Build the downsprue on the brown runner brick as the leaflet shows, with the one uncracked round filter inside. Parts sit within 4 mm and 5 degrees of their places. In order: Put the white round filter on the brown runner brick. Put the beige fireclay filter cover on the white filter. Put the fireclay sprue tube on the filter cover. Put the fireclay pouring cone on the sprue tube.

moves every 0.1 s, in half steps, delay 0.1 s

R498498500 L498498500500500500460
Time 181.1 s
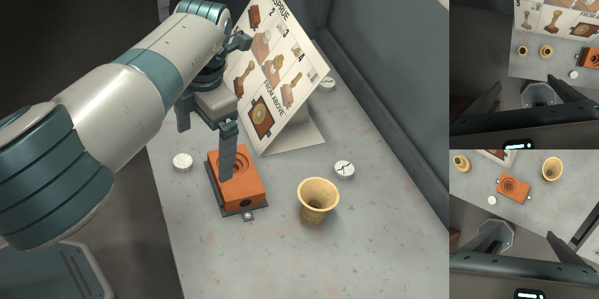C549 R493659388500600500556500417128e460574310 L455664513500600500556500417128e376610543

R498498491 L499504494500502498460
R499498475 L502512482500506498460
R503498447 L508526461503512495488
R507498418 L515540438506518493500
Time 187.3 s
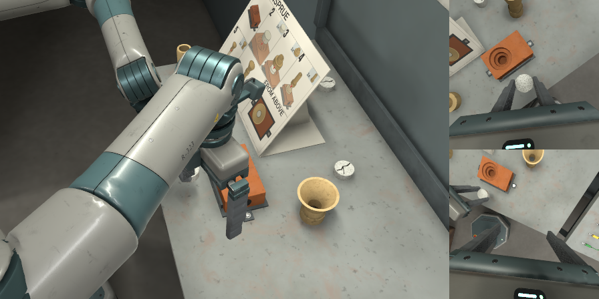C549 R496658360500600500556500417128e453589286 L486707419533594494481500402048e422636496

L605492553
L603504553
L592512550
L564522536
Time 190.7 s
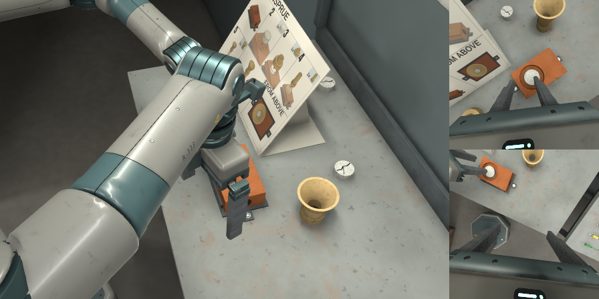C549 R496658360500600500556500417128e453589286 L504709442537593495486500401053e417638507

L457500628498484491500
L460504631500484492500
L459504634500484490500
L461502637500484490500
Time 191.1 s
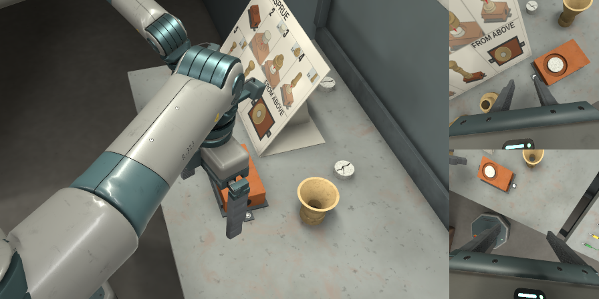C549 R496658360500600500556500417128e453590286 L497709464543590498495500400053e405638525

L461502635500484490500
L463504629500486492500
L469510608500488492500
L478518577501492494500
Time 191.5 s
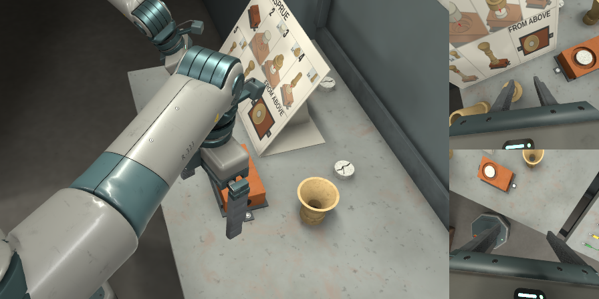C549 R496658360500600500556500417128e453590286 L490710489549587502505500400053e391640539

L485518544501494496500
L492512519
hold
L498500502
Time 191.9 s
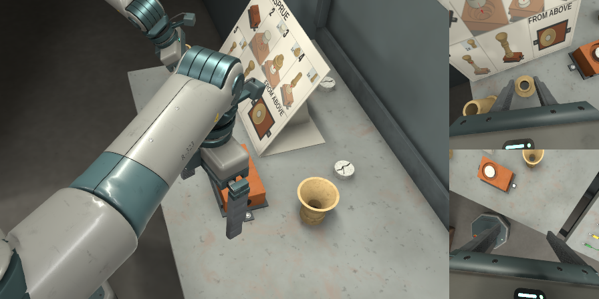C549 R496658360500600500556500417128e453590286 L489712494550586504507500400053e387642542

hold
hold
L498508500500500500523
L498522500
L498540500
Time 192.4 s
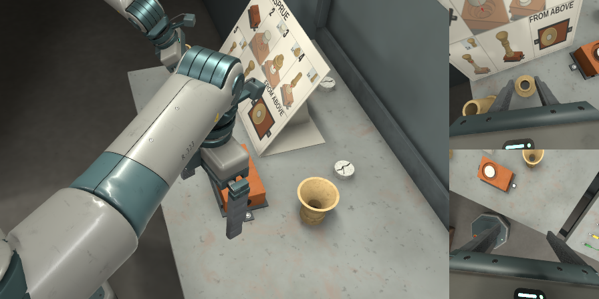C549 R496658360500600500556500417128e453590286 L489714494550587504508500400076e387643541

L500552502
L500550502
L498542502
L498524502500500500500
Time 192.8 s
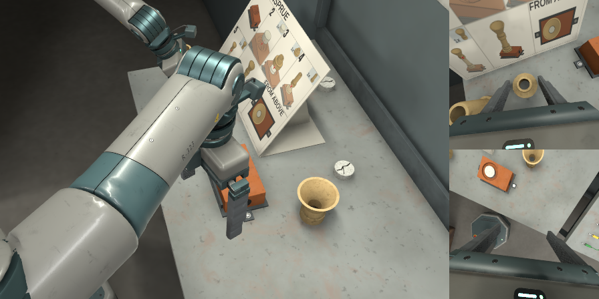C549 R496658360500600500556500417128e453590286 L489723494550587504507500400076e388648541

hold
hold
hold
L496498499500500500460
L496498499500500500460
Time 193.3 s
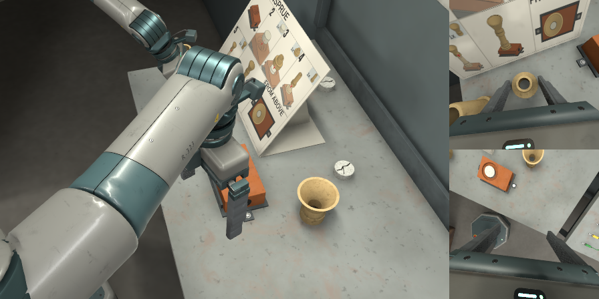C549 R496658360500600500556500417128e453590286 L489724494550587504507500400076e388649541

L498498500500500500460
L498496500500500500488
L498494500
L498484500
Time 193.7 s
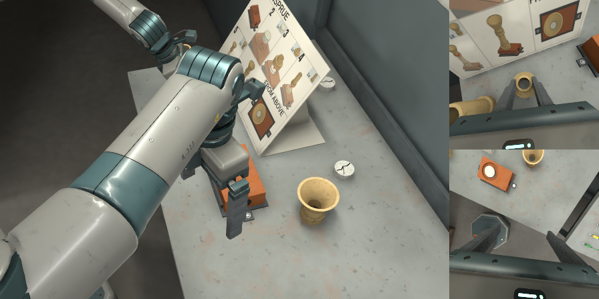C549 R496658360500600500556500417128e453590286 L489724494549587504507500400043e388649541

L498466498
L502444482
L506426460
L515426428
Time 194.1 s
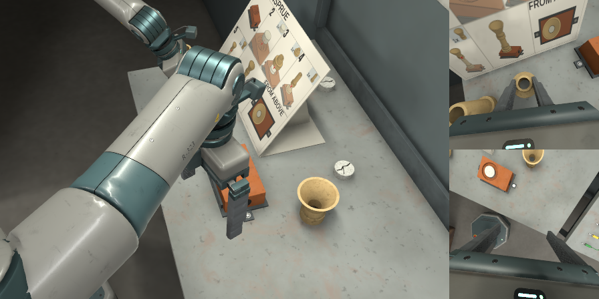C549 R496658360500600500556500417128e453590286 L490718493550587504507500400043e389645540

L523436401
L529450383
L527460381
L525468391
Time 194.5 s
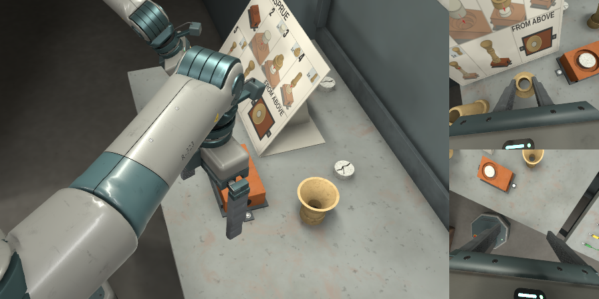C549 R496658360500600500556500417128e453590286 L494708476549587504507500400043e400639530

L521474400498500498500
L525480401
L531484394
L539484385
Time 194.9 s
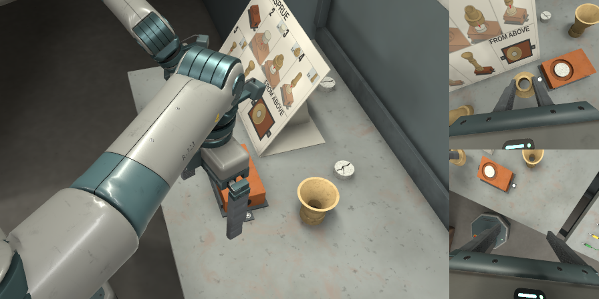C549 R496658360500600500556500417128e453589286 L500704456550587504508500400043e410638518

L540486380
L539492384
L536500395
L526510424
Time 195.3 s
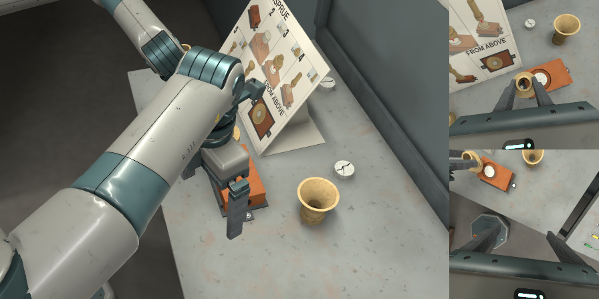C549 R496658360500600500556500417128e453589286 L507703436549587504508500400043e420637500

L516518452
L505516478
hold
hold
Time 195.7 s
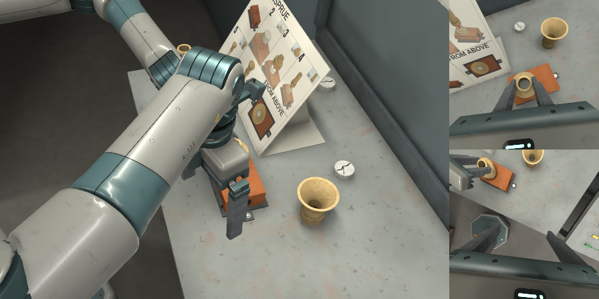C549 R496658360500600500556500417128e453589287 L510706431550587504508500400043e423639494

hold
hold
L498506500
L498516502
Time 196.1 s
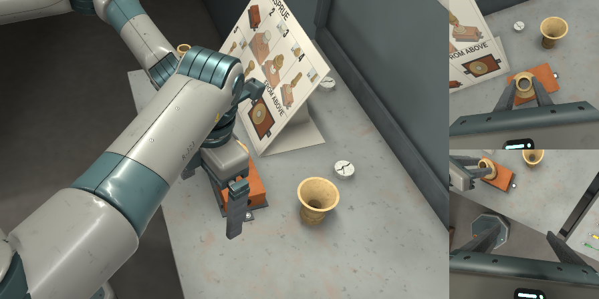C549 R496658360500600500556500417128e453589286 L510707430550587503507500400043e423639494

L498524502
L496524501
L496524499
L496520499
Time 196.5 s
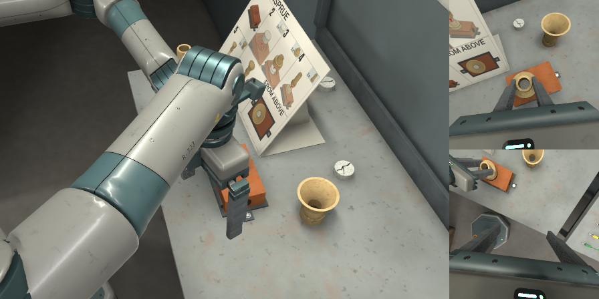C549 R496658360500600500556500417128e453589286 L510711430550587503508500400043e423642494

L496514499
L498504502
hold
hold
L498500502500500500533
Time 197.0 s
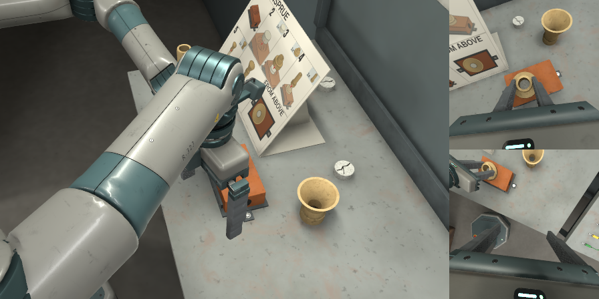C549 R496658360500600500556500417128e453589286 L510713430550587504507500400043e423643494

hold
hold
hold
L496488499
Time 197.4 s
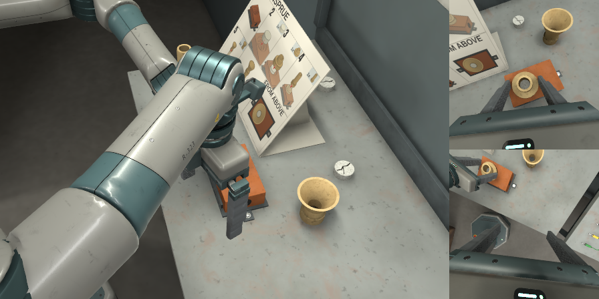C549 R496658360500600500556500417128e453589286 L510713430550587504507500400076e423643494

L496474499
L494450507
L492422519
L483412543
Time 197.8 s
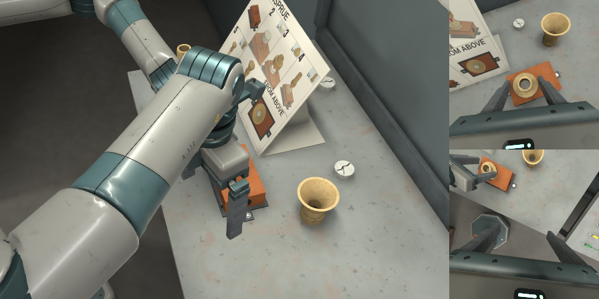C549 R496658360500600500556500417128e453589286 L509707431550587504507500400076e423639495

L472420576
L460444604
L454466623
L452484631
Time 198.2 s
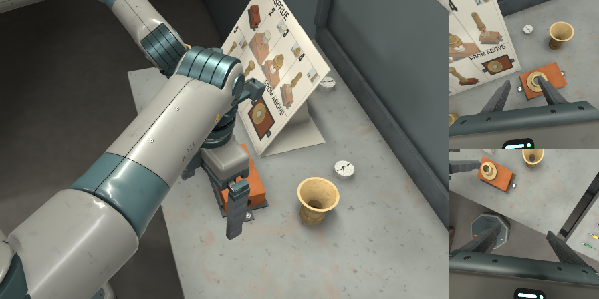C549 R496658360500600500556500417128e453589286 L504696446550586504507500400076e415632509

L450492632
L450496632
L448496632
L447498634
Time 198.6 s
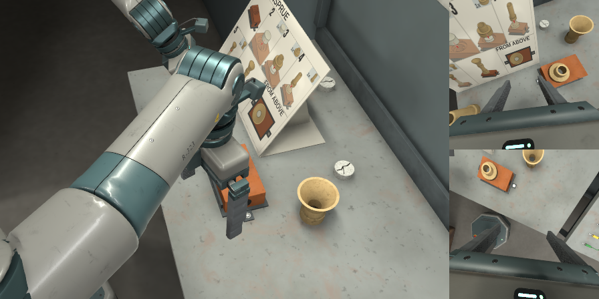C549 R496658360500600500556500417128e453590286 L494695472550586503507500400076e402632527

L447498634
L449496634
L450494632
L451492635
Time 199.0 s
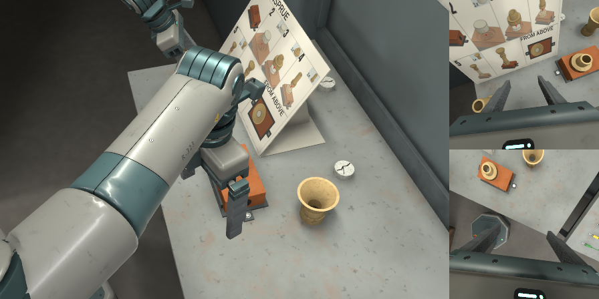C549 R496658360500600500556500417128e453590286 L487695492550586503507500400076e386632542

L451494635
L454496631
L456502623
L462508602
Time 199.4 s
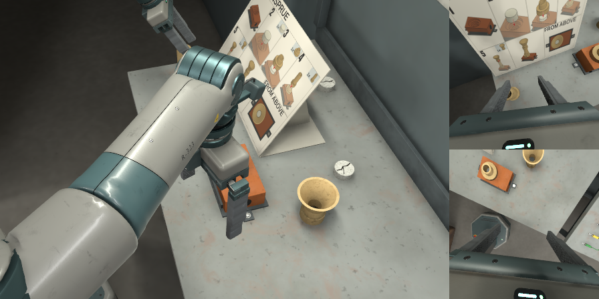C549 R496658360500600500556500417128e453590286 L479694514550587503507500400076e370634552

L472514574
R498498500 L482516545
hold
hold
